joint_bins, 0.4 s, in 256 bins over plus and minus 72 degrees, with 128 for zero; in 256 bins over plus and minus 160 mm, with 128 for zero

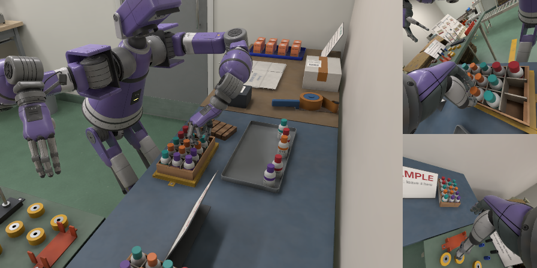R joints 124 112 -67 115 -100 86 -150, 330 -540 273, 0 0 -100, 86 -50 0, 96, tips 15 -12 123, 21 106 124, 4 106 125, -13 107 122. L joints 127 21 -107 92 133 -55 -66, 433 -63 109, 0 -2 -100, 50 87 -2, 27, tips 14 -26 125, 24 -68 125, 6 -67 126, -10 -43 56. Torso joints 407. Base. Camera 1017 -839 741, -51 68 -53, 81 59 -2

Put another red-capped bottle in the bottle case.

128 128 128 128 128 128 128 255 128 128 128 128 128 128 128 128 128 128 128 128 133 141 125 123 131 125 129 102 128 128 128 128 128 128 128 128 128 128 128 132 127 128 128 128
